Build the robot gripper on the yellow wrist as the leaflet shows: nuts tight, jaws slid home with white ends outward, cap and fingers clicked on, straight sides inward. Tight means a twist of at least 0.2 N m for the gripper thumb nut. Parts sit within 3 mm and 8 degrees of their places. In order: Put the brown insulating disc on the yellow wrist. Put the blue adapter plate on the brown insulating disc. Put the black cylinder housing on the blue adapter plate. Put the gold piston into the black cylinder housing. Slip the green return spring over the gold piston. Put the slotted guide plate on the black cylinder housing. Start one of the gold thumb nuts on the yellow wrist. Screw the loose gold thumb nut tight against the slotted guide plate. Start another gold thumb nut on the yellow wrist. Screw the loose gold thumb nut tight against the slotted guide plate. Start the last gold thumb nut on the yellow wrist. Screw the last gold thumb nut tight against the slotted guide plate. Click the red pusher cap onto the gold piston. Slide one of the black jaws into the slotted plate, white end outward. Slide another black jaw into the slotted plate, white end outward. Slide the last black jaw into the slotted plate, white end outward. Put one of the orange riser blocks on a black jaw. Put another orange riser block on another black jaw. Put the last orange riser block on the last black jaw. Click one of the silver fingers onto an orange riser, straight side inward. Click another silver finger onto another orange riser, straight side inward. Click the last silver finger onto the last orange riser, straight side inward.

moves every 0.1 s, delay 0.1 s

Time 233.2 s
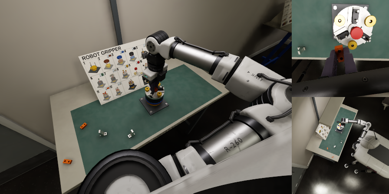C551 R506605356500600499573501568016e566548291 E479551

R495497541501514500500e481498528
R497530526500509500500e491513521
R499545513500505500500e499520512
R500537504
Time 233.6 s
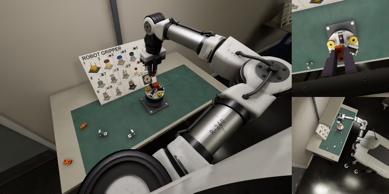C551 R504606370500600499584501554016e561550301 E479551

R500521500
hold
hold
hold
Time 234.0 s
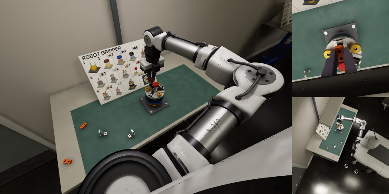C551 R504614371500600499585500553016e561553301 E479551

R501501498502500500500
R501503497503500501500
R501504497
R501503499
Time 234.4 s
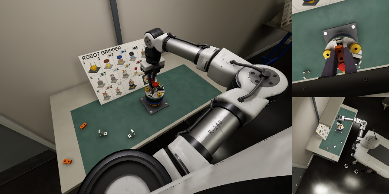C551 R504615370499600502585500553016e563553299 E479551

R500504500
R500505500
R500507500
R500508500
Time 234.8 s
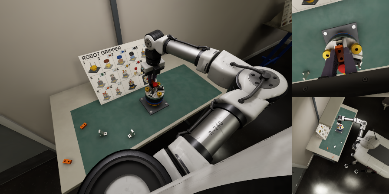C551 R504616370499600502585500553016e563554299 E479551

R500510500
R500510499
R500508499
R501505499
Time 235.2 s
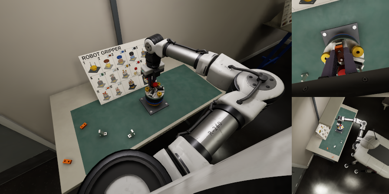C551 R504620370499600502585500553016e563556300 E479551

hold
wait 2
R501502500500500500510
hold
hold
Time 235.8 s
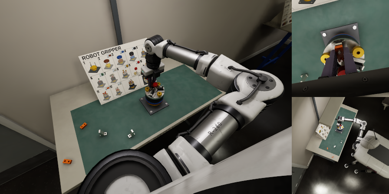C551 R504620370499600502585500553016e564557300 E479551

hold
hold
hold
R499492500e498493500
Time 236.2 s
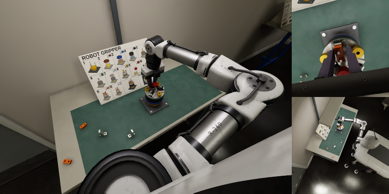C551 R505621370499600502585500553026e564557299 E479551

R500479500e497487499
R500468500e497483497
R500465500e497484497
R500473500e497487498
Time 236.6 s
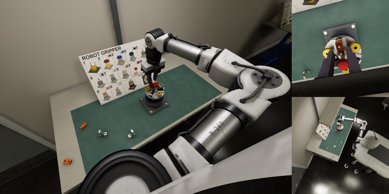C551 R505611370499600502585500553026e563551298 E479551

R500486500
hold
hold
hold
B500498500
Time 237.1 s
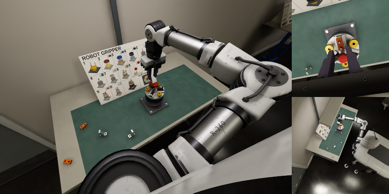C551 R505607370499600502585500553026e562550298 E479551

B501495500
B502489500
B503483500
B504476500
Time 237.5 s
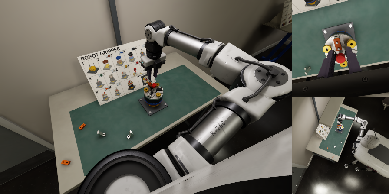C551 R505607370499600502585500553026e563550298 E479551

B505471500
B506467500
B507463500
B508460500
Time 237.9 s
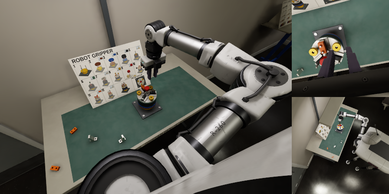C551 R505607370499600502585500553026e562550298 E479551

B508457500
B509456500
B509455500
B509455500
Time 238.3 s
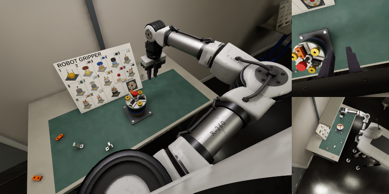C551 R505607370499600502585500553026e562550298 E479551

B508455500
B508457500
B507460500
B507464500
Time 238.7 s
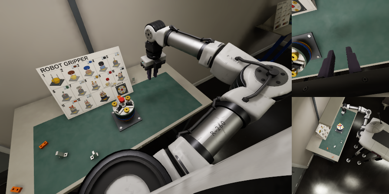C551 R504607370499600502585500553026e562550298 E479551

B506467500
B505472500
B504477500
B503483499
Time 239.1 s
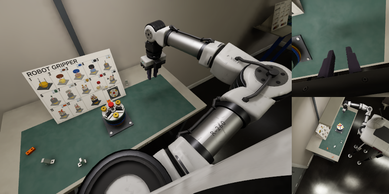C551 R504607370499600502585500553026e562550298 E479551

B502489500
hold
hold
hold
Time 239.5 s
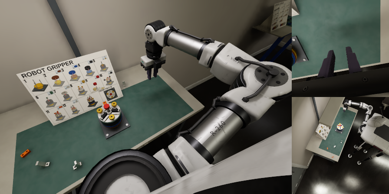C551 R505607370499600502585500553026e562550298 E479551

R500487500500500500512
R499474499
R490462492500498500500
R478461483500496500500e496492501
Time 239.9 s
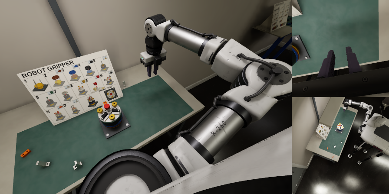C551 R503599369499600502584500554026e561547297 E479551

R465477473500494500500e497499504
R455500464500493500500e497502505
R450514460499492500500e494500508
R449516459499491500500e491499511
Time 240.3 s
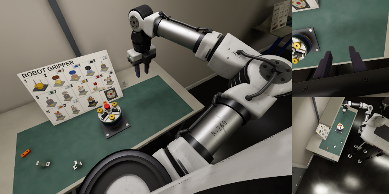C551 R487595355499600502579499562038e560546299 E479551

R449516459499491500500e487498515
R449516459500492500500e483498518
R449516459500492500500e480511527
R449517459499491500500e476515532
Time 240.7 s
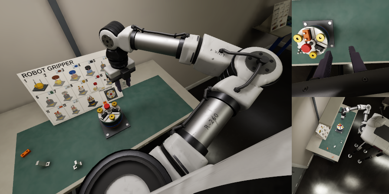C551 R467601338500600502571498571038e553546307 E479551

R449517459499491501500
R449516459499492500500
R449516459500492500500
R449516459500491500500e451496529
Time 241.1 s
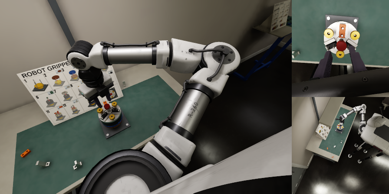C551 R447608321500600502562499578038e538548320 E479551

R450516459499491501500e447495526
R450516459499491501500e442497524
R450516459500492500500e436499522
R449517459500492500500e432501518
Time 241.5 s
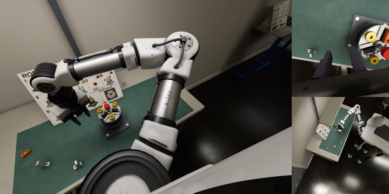C551 R428615304500600501552499585038e514547329 E479551

R449516459500491500500e430502513
R450516459499491501500e429504506
R450516459499492501500e429506501
R450517460500492501500e429509496
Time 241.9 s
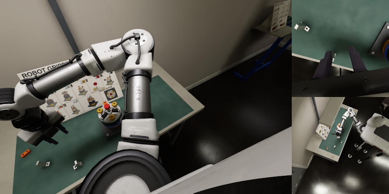C551 R408622288500600501542499591038e485548332 E479551

R450517459500491500500e430511491
R450517459500491500500e432513486
R450516459499491500500e435514481
R450516460500492501500e438514476
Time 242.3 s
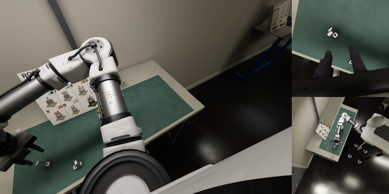C551 R388628270500600501530499595038e457553326 E479551

R450516460500492501500e441516472
R450516460500491501500e445517469
R450517460499491500500e447520465
R450518461500492500500e451521462
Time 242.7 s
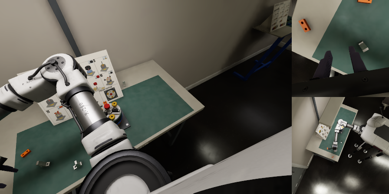C551 R368635254500600500519500598038e434560313 E479551

R453522463500492501500e456522461
R459526467500493501500e464521463
R473529479500495501500e477518474
R487527491
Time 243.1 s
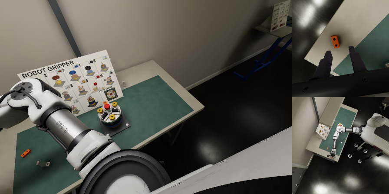C551 R353645240501600500509500600038e419568298 E479551

R496517500
R499506501
hold
hold
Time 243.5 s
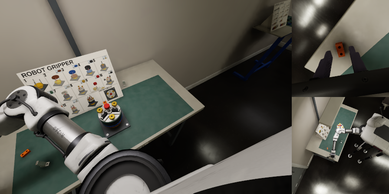C551 R352649240500600500509500600038e418570297 E479551

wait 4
R500499501
hold
hold
hold
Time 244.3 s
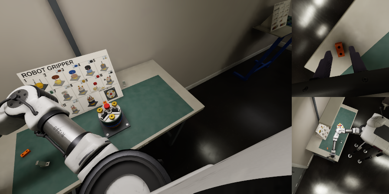C551 R352648240500600500509500600038e419570298 E479551

R500509499
R501517498
R501517498
R500509499
R500503500
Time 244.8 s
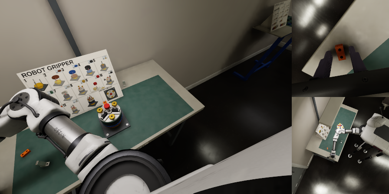C551 R352653239500600500509500600038e418573297 E479551

hold
hold
R500500500500500500463
hold
hold
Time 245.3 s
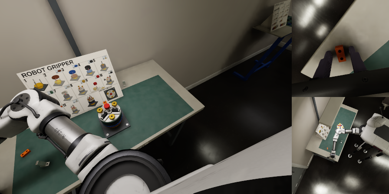C551 R352654239500600500509500600037e418573297 E479551

hold
hold
hold
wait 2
R500487500
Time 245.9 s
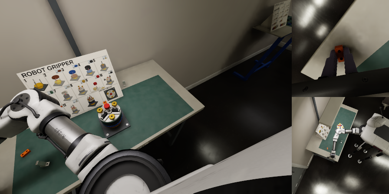C551 R352654239500600500509500600016e418573297 E479551

R502473502e504484504
R511458509e513473514
R523453518499499500500e523469524
R536461529e535473535
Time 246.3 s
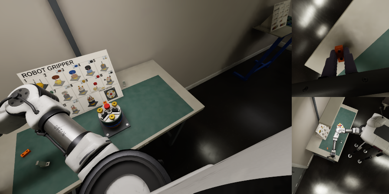C551 R355643242499600500509500600016e423565303 E479551

R546473537500498499500e544478540
R552481541e550483541
R553482541500498499500e554484538
R553482541e558485534
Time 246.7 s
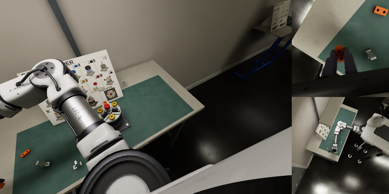C551 R373632256499600500507500600016e442557319 E479551

R553483541500498499500e561486530
R553483541e565488526
R553482541500498499500e567490521
R553483541e572491517
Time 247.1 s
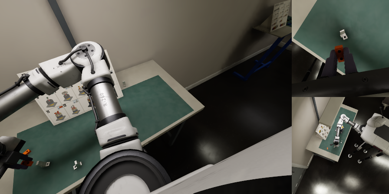C551 R393624273499600500504500600016e467552330 E479551

R553483541500498499500e574494512
R554483541e576496506
R553482542500498499500e577498500
R553483542e575499493
